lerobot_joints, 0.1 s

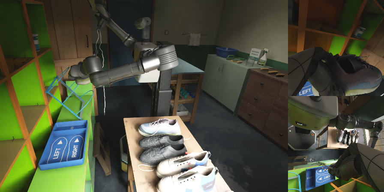R joints 125 42 -64 83 -48 94 117, 405 51 787, 48 -7 -87, -66 63 -41, 0, tips 18 47 134, 18 57 136, 7 49 68, -11 47 60. L joints 103 113 -120 112 -10 41 157, 495 357 555, -12 -80 -59, -99 16 -2, 66, tips 11 -5 134, 27 -87 136, 9 -88 135, -10 -91 131. Torso joints 684. Base. Camera 338 1327 869, -20 -88 -43, -98 20 5
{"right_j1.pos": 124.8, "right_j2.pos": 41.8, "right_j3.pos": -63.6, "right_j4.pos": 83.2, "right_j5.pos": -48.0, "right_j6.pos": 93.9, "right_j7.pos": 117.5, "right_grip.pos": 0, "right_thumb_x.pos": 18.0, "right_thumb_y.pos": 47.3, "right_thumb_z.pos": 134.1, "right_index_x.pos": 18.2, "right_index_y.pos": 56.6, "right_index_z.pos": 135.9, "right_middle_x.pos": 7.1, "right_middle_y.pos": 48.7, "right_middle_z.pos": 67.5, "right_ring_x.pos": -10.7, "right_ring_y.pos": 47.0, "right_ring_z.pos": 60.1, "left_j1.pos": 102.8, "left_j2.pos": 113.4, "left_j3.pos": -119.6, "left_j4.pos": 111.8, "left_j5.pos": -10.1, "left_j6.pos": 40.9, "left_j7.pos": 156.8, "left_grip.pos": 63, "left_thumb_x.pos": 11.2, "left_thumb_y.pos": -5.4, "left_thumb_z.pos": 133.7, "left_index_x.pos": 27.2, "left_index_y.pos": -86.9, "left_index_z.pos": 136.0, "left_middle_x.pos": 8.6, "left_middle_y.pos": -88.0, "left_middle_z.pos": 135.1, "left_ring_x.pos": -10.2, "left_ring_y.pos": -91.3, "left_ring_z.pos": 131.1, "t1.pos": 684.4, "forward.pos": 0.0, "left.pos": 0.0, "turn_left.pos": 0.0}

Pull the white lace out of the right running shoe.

{"right_j1.pos": 124.8, "right_j2.pos": 41.8, "right_j3.pos": -63.6, "right_j4.pos": 83.3, "right_j5.pos": -48.0, "right_j6.pos": 93.9, "right_j7.pos": 117.5, "right_grip.pos": 0, "right_thumb_x.pos": 23.4, "right_thumb_y.pos": 87.8, "right_thumb_z.pos": 109.5, "right_index_x.pos": 27.4, "right_index_y.pos": 12.5, "right_index_z.pos": 107.4, "right_middle_x.pos": 7.1, "right_middle_y.pos": 48.3, "right_middle_z.pos": 67.8, "right_ring_x.pos": -10.7, "right_ring_y.pos": 46.4, "right_ring_z.pos": 60.4, "left_j1.pos": 102.8, "left_j2.pos": 113.5, "left_j3.pos": -119.6, "left_j4.pos": 111.9, "left_j5.pos": -9.8, "left_j6.pos": 40.9, "left_j7.pos": 156.7, "left_grip.pos": 49, "left_thumb_x.pos": 9.2, "left_thumb_y.pos": -57.4, "left_thumb_z.pos": 120.7, "left_index_x.pos": 22.9, "left_index_y.pos": -57.0, "left_index_z.pos": 129.0, "left_middle_x.pos": 7.4, "left_middle_y.pos": -70.0, "left_middle_z.pos": 131.2, "left_ring_x.pos": -9.9, "left_ring_y.pos": -85.1, "left_ring_z.pos": 130.4, "t1.pos": 684.5, "forward.pos": 0.7, "left.pos": 0.4, "turn_left.pos": -0.3}
